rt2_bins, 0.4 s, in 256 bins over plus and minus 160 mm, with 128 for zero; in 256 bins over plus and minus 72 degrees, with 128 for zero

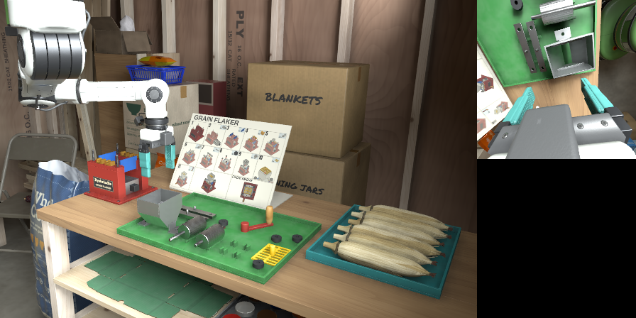R 673 33 170, 0 0 -100, -100 1 0, 94. Base. Camera -237 -798 544, 82 50 -27, 52 -85 2

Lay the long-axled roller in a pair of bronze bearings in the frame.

0 113 56 117 128 128 128 0 128 128 128
